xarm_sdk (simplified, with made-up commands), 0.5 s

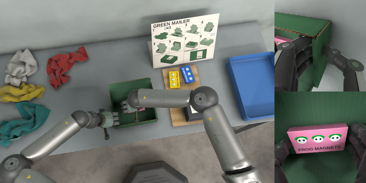R 555 53 24, 14 1 -99, 1 100 1, 108, tips 0 -64 145, 23 62 146, 0 62 147, -23 62 147. L 493 176 55, 13 -37 -92, 5 93 -37, 4, tips 0 12 144, 23 -10 147, 0 -10 146, -23 -10 146. Base. Camera 218 104 1302, 31 -6 -95, -17 -99 0
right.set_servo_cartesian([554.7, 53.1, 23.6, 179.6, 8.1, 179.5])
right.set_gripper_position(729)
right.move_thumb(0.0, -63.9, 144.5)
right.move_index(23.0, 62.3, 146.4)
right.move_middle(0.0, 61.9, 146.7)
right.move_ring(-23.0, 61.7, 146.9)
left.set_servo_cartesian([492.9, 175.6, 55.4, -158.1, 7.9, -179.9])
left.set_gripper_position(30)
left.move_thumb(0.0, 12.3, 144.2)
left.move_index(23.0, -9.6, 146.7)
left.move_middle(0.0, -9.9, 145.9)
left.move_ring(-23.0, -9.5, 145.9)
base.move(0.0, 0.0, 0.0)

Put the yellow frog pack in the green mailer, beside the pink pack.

right.set_servo_cartesian([532.3, 53.5, 71.7, 179.6, 8.1, 179.5])
right.set_gripper_position(730)
right.move_thumb(0.0, -63.6, 144.6)
right.move_index(23.0, 62.4, 146.2)
right.move_middle(0.0, 61.5, 146.5)
right.move_ring(-23.0, 61.3, 146.8)
left.set_servo_cartesian([493.0, 175.6, 55.5, -157.9, 8.0, -179.8])
left.set_gripper_position(0)
left.move_thumb(0.0, -13.2, 130.8)
left.move_index(23.0, 6.4, 138.7)
left.move_middle(0.0, 3.4, 139.1)
left.move_ring(-23.0, 9.1, 136.2)
base.move(0.1, 0.0, 0.0)
